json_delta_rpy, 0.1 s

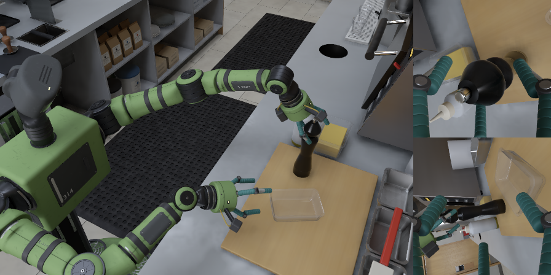R 616 206 156, 67 69 -28, 19 -52 -83, 88. L 675 478 209, 48 29 -83, 10 -96 -28, 80. Camera 790 -414 966, -35 64 -69, 88 48 -1

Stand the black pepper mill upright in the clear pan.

{"left": {"rotation": {"roll": 0.1, "pitch": 0.1, "yaw": -0.1}}}
